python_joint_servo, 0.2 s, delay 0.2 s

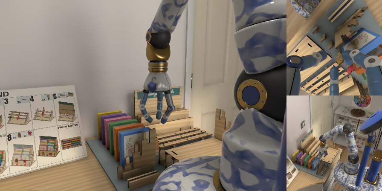R joints 3 11 2 125 -1 42 -18, 413 -11 187, 2 -1 -100, 95 30 1, 32, tips 0 -24 147, 21 12 146, -21 12 146. Torso joints 586. Base. Camera -114 326 382, 86 -47 -19, -48 -88 -1
arm.servo_j([0.057, 0.196, 0.032, 2.190, -0.017, 0.741, -0.315])
arm.gripper.move(0.032)
arm.move_thumb(0.000, -0.024, 0.147)
arm.move_index(0.021, 0.012, 0.146)
arm.move_middle(-0.021, 0.012, 0.146)
torso.move(0.586)
base.move(0.000, 0.000, 0.000)

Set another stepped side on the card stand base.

arm.servo_j([-0.117, 0.230, 0.054, 2.192, -0.019, 0.705, 0.151])
arm.move_thumb(0.000, -0.024, 0.146)
arm.move_middle(-0.020, 0.012, 0.146)
